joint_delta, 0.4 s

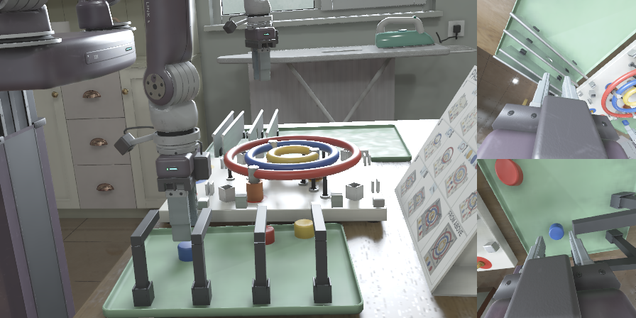R joints 21 54 20 109 4 -4 -28, 349 -298 58, 0 -1 -100, 6 -100 1, 50. L joints 26 22 40 89 0 29 3, 402 356 200, 0 0 -100, 48 -88 0, 28. Torso joints 780. Base. Camera 571 -1038 383, -17 95 -28, 99 16 -7

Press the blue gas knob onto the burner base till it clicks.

R503509505487441500557500 L500500500500499501501500 B500500500
